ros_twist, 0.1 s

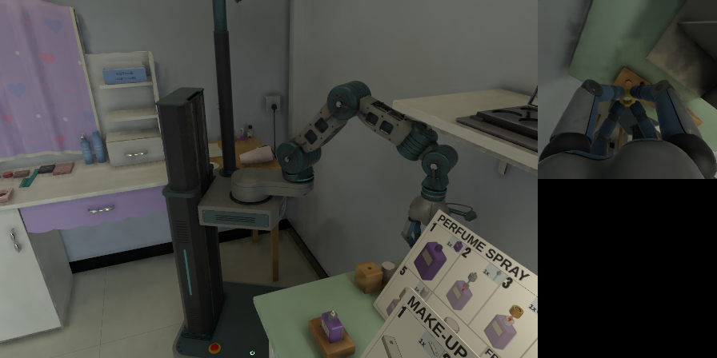R 598 -227 95, 1 0 -100, -96 -27 -1, 19, tips 0 -19 156, 19 0 157, 0 19 157, -19 0 157. Base. Camera 306 -1122 731, -14 88 -45, 99 16 -1

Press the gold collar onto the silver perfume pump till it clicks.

twist: {linear: {x: -0.124, y: 0.003, z: 0.121}, angular: {x: -0.34, y: -0.27, z: 0.04}}
gripper: {position: 0.005}
thumb: {thumb_x: 0.000, thumb_y: 0.000, thumb_z: 0.000}
index: {index_x: 0.000, index_y: 0.000, index_z: 0.000}
middle: {middle_x: 0.000, middle_y: 0.000, middle_z: 0.000}
ring: {ring_x: 0.000, ring_y: 0.000, ring_z: 0.000}
cmd_vel: {linear: {x: 0.000, y: 0.000}, angular: {z: 0.00}}
